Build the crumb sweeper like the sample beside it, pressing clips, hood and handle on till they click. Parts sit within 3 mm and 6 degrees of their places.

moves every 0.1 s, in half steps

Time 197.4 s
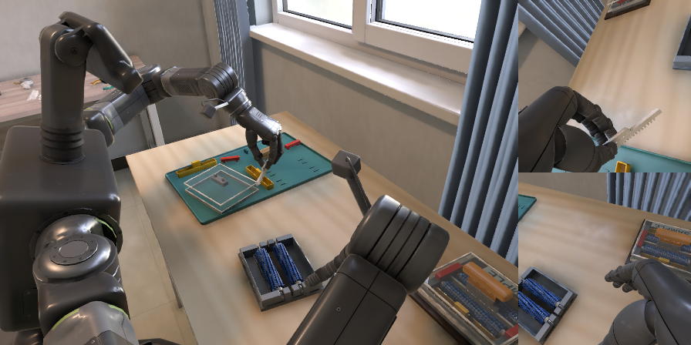C532 R522608355449578536581528552096t515488623i521606624m504606625r487607622l472604602e474592274 L495622458500600501405500531000t515461624i523446625m506447625r490458556l478459551e416587523

L503498384499462498500e598474450
L504498386499462498500e606472436
L503498384498462501500e612470419
L503496384498464501500e608468407
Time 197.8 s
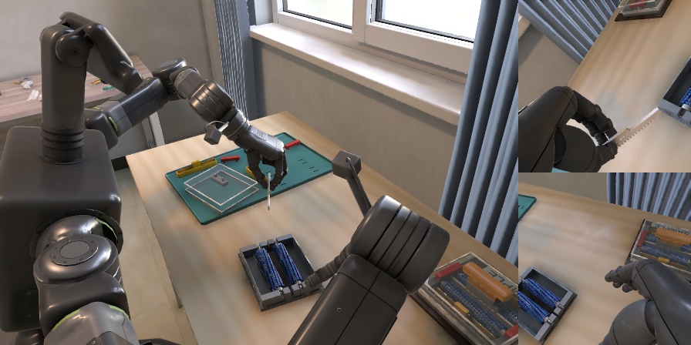C532 R522608355449578536581528552096t515488623i521606624m504606625r487607622l472604602e474592274 L496622435500600501400500507000t515461624i523446625m506447625r490458556l478458551e436581511

L502498387500466500500
L504498386499466498500
L504502386499468498500m499508496r500499500
L504506386500470500500e572482371
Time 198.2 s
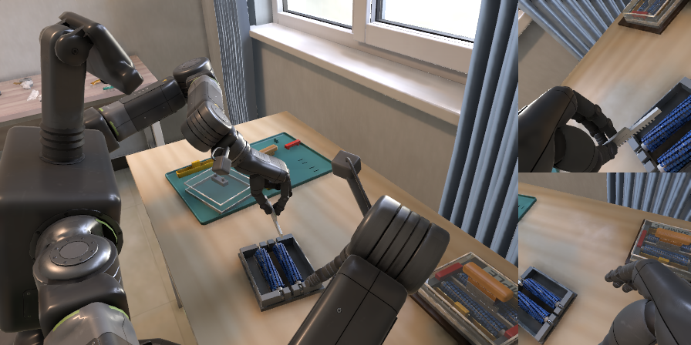C532 R522608355449578536581528552096t515488623i521606624m504606625r487607622l472604602e474592274 L497622415500600501401501487000t515461624i523446625m506448625r490457556l478458551e455577489

L502520394500474500500e557488377
L500532411499480498500e538492393
L500544442499486498500e525508429
L499544471499490498500e515516458
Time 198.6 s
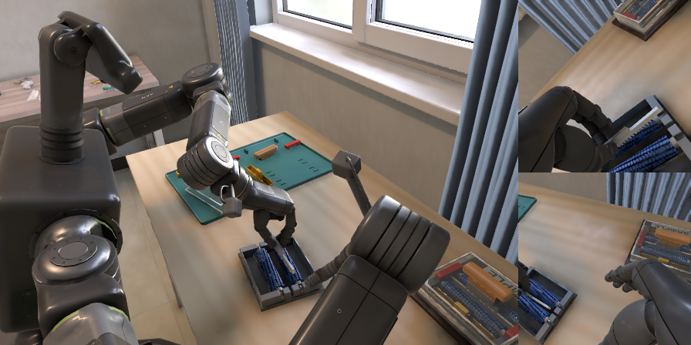C532 R522607355449578536581528552096t515488623i521606624m504606625r487607622l472604602e474591274 L498630396501600501404501471000t515461624i523446625m506448625r490457556l478459551e464575468

L498532492
L497510499498498501500
hold
hold
L498498501
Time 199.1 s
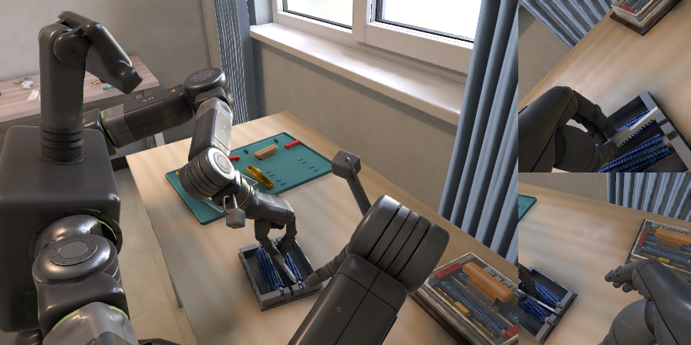C532 R522608355449578536581528552096t515488623i521606624m504606625r487607622l472604602e474591274 L498633395500600501405500469000t515461624i523446625m506448625r490457556l478459551e465577466

L498498501504506500500
L498500501511514498500t500487496i499505499
L497502499512516497500
L496506500
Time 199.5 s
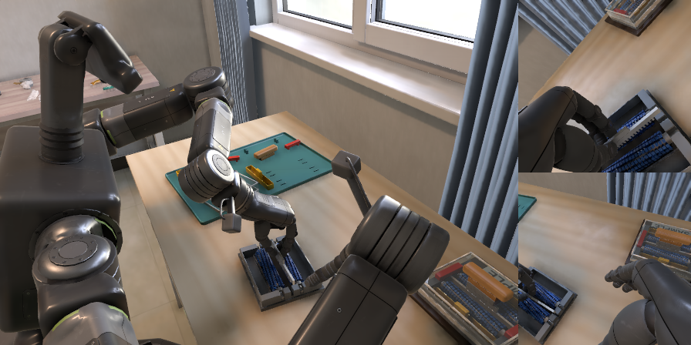C532 R522608355449578536581528552096t515488623i521606624m504606625r487607622l472604602e474591274 L498633395501600506403502476000t515461624i523446626m506448625r490457556l478459551e465576465

L497510502
L497512502
L498512501
L498512501
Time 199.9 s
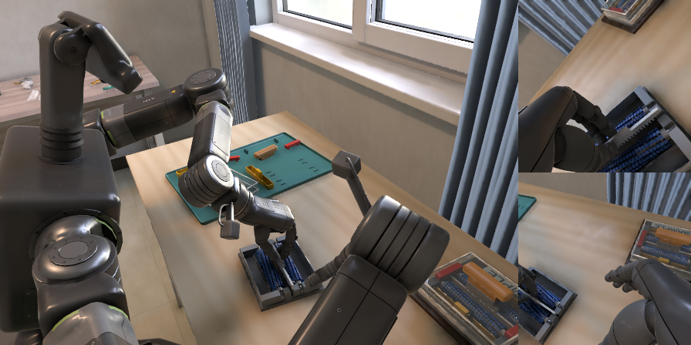C532 R522608355449578536581528552096t515488623i521606624m504606625r487607622l472604602e474591274 L498636396501600507403503477000t515461624i523446626m506448625r490457556l478459551e466577465

L498514501
L496516500e504520500
L496512500e504522500
hold
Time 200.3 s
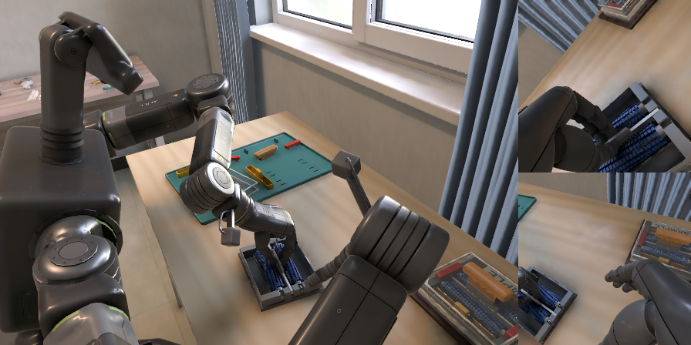C532 R522608355449578536581528552096t515488623i521606624m504606625r487607622l472604602e474592274 L498639396501600507403503477000t515461624i523446626m506448625r490457556l478459551e466581465

hold
L498500501
hold
hold
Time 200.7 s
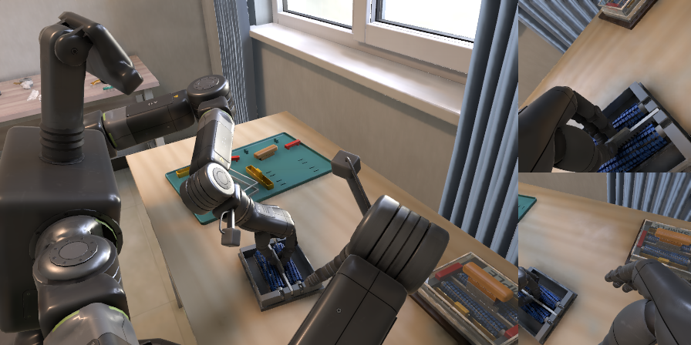C532 R522608355449578536581528552096t515488623i521606624m504606625r487607622l472604602e474592274 L498639396501600507403503477000t515461624i523446626m506448625r490457556l478459551e466581465

hold
L498492501
L498484501
L498474501
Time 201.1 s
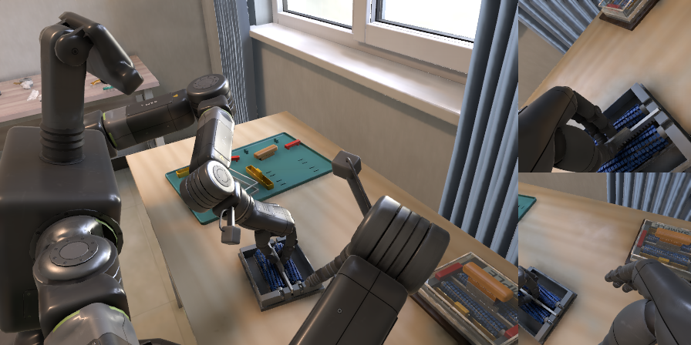C532 R522608355449578536581528552096t515488623i521606624m504606625r487607622l472604602e474592274 L498638396501600507403503477000t515461624i523446626m506448625r490457556l478459551e466581465

L498470501
L498470501
L498476501
L498484501
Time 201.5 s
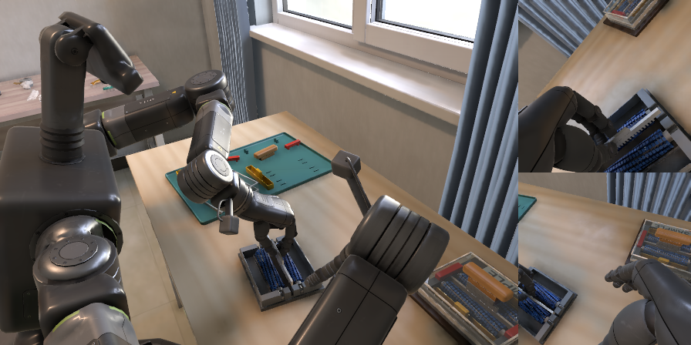C532 R522608355449578536581528552096t515488623i521606624m504606625r487607622l472604602e474592274 L498633396501600507403503477000t515461624i523446626m506448625r490457556l478459551e466578466

hold
hold
hold
L494506501497502495500
L492512502494504490500
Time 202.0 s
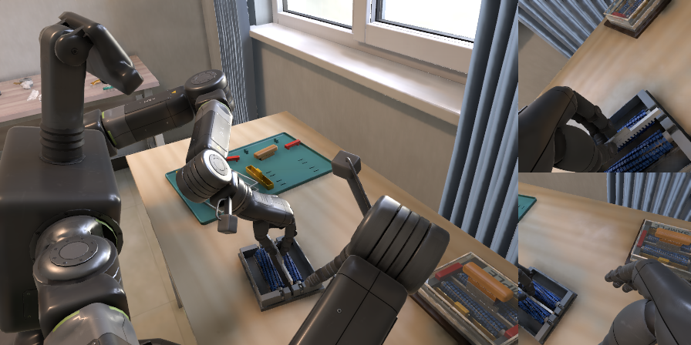C532 R522608355449578536581528552096t515488623i521606624m504606625r487607622l472604602e474592274 L498633396503600506402504478000t515461624i523446626m506448625r490457556l478459551e466578466

L494516501
L497514502
L497514499
L497514499
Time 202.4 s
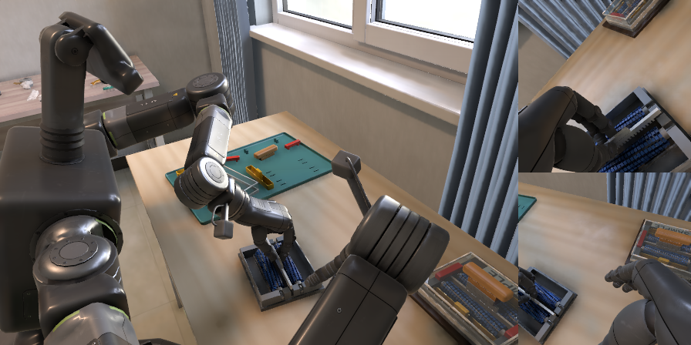C532 R522608355449578536581528552096t515488623i521606624m504606625r487607622l472604602e474592274 L498636396506600504402507479000t515461624i523446626m506448625r490457556l478459551e466580467

L497514499
L498512501
L497506502t499488495i500505497m499508495
hold
